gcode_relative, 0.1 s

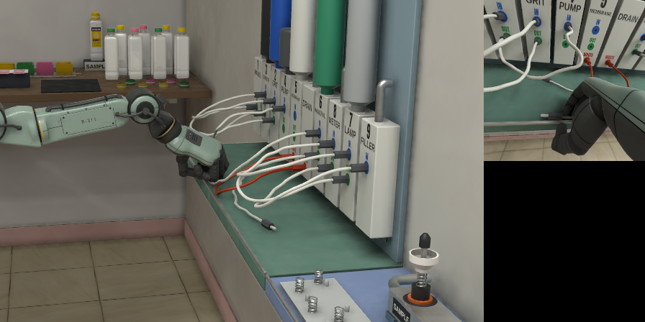R 605 66 -2, 19 41 -89, 91 -42 0, 12, tips 22 27 129, 25 64 131, 8 53 89, -13 48 80. Camera 159 -1747 552, 27 93 -26, 96 -28 2

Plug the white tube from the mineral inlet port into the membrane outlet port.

G91 G1 X-0.8 Y0.1 Z1.1 A0.0 B0.0 C0.0 S5.3
M100 (thumb) 0.0 1.1 -0.1
M100 (middle) 0.0 0.0 -1.0
M100 (ring) 0.0 0.0 -1.2
